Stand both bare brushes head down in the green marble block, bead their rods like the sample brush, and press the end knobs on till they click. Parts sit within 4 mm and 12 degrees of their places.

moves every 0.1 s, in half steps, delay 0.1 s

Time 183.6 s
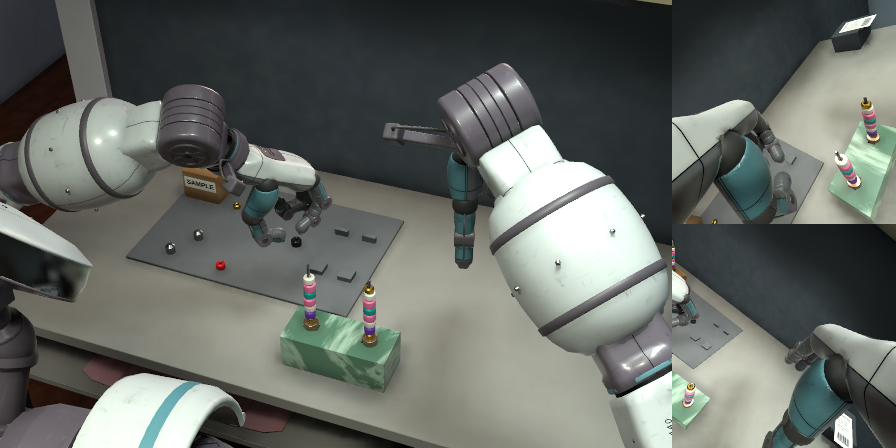C537 R539690501500600499527501596119t521486652i530630654m506630655e580699393 L477726543501600501417501444006t524460633i526423635m509446593e347713542

L459534601
L459536601
L459534601
L459536601
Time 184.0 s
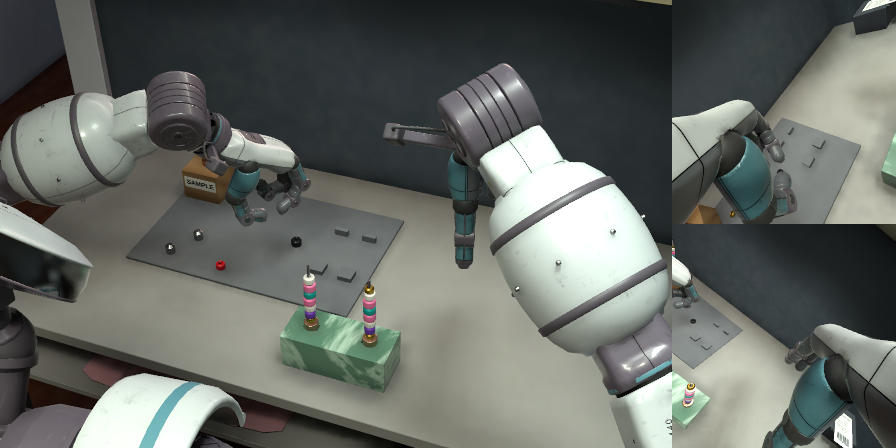C537 R539690501500600499527501596119t521486652i530630654m506630655e580699393 L469733564501600501417501444006t524460633i526423635m509446593e338716540

L459536601e470510491
L459536601e475506493
L459538601e480508493
L460544598
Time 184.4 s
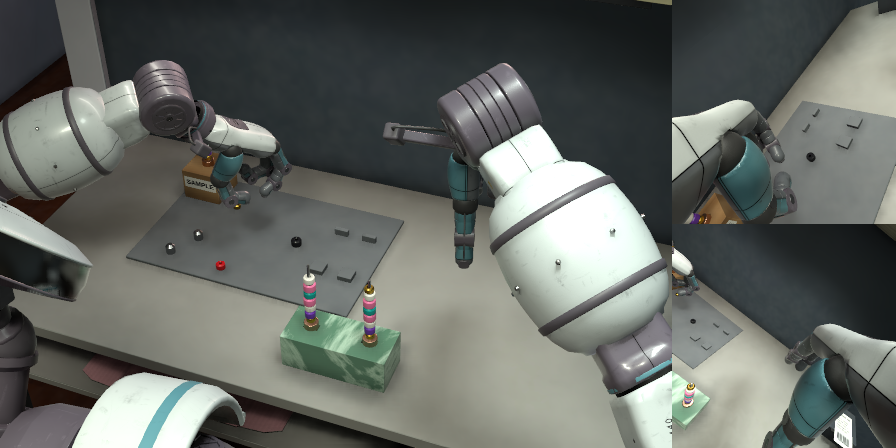C537 R539690501500600499527501596119t521486652i530630654m506630655e580699393 L461741586501600500417501444006t524460633i526423635m509446593e333718539

L460544598
L461550594
L463556589
L474558567
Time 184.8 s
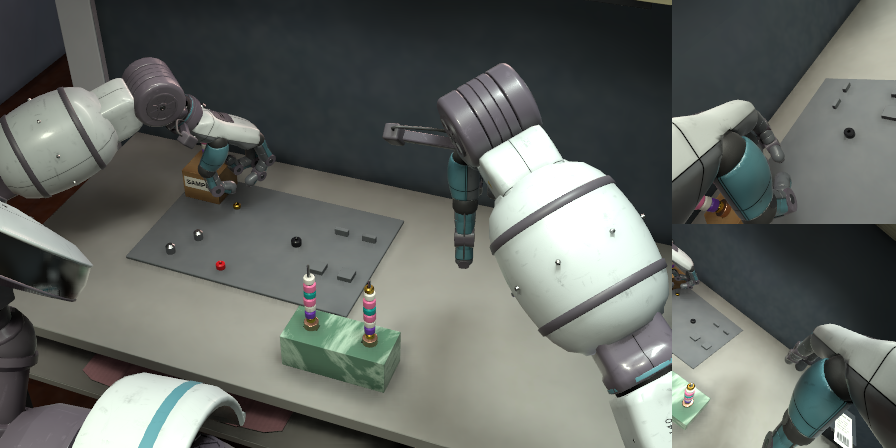C537 R539690501500600499527501596119t521486652i530630654m506630655e580699393 L453751606501600500417501444006t524460633i526423635m509446593e333722538

L486552540
L496534517
L499516503
hold
